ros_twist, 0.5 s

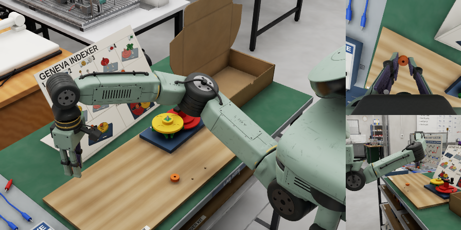R 720 307 99, 1 0 -100, 47 -88 0, 24. Base. Camera -90 769 926, 56 -58 -59, -72 -69 0

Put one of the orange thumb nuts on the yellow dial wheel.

twist: {linear: {x: -0.005, y: -0.157, z: 0.027}, angular: {x: 0.01, y: 0.01, z: 1.44}}
gripper: {position: 0.017}
cmd_vel: {linear: {x: 0.000, y: 0.000}, angular: {z: 0.000}}
